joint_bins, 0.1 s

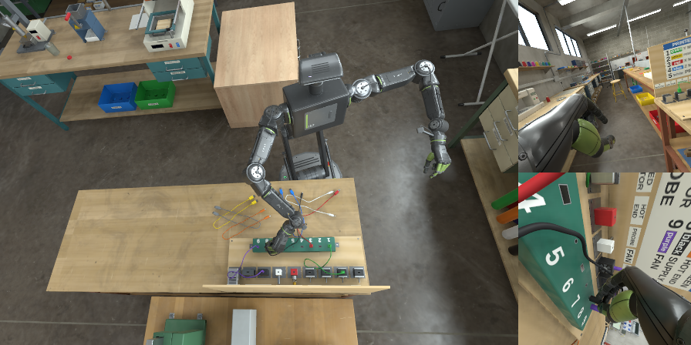R joints 90 37 -122 75 41 -82 52, 571 -436 78, -27 -77 -58, 96 -27 -8, 0, tips 12 38 124, 24 53 125, 6 54 125, -10 40 60, -21 40 54. L joints 63 93 -73 107 126 -12 -15, 501 385 228, 43 -45 -78, -88 0 -48, 13, tips 15 -27 124, 15 -66 125, 7 -43 74, -10 -40 66, -22 -39 59. Torso joints 466. Base. Camera 886 -350 1492, -46 -1 -89, 26 96 -15

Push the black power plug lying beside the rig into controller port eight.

126 128 128 127 127 129 130 0 128 128 128 128 128 128 128 128 128 128 128 128 128 129 127 128 128 128 128 127 128 129 33 128 128 128 128 128 128 128 128 128 128 128 128 128 128 128 128 128 128 128
